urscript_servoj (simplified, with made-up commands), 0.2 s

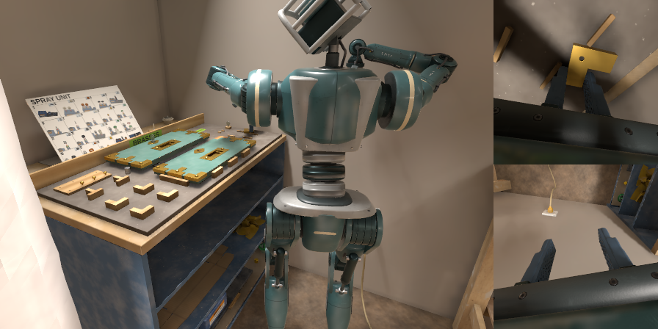R joints 107 41 -80 117 -69 103 -101, 359 -139 228, 0 0 -100, 0 100 0, 60. L joints 99 38 -117 67 -75 74 121, 574 299 36, 0 0 -100, 100 9 0, 24. Torso joints 373. Base. Camera -906 136 461, 91 12 -39, 12 -99 -1
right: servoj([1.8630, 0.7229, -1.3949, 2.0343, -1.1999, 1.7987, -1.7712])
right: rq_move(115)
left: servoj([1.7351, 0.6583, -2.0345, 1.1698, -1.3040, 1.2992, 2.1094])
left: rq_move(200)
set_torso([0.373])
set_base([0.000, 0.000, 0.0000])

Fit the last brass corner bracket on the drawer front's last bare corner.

right: servoj([1.8633, 0.7223, -1.3948, 2.0345, -1.1997, 1.7987, -1.7703])
left: servoj([1.7975, 0.7123, -2.0185, 1.2434, -1.3104, 1.3533, 1.9973])
left: rq_move(223)
set_base([0.000, 0.000, 0.0001])
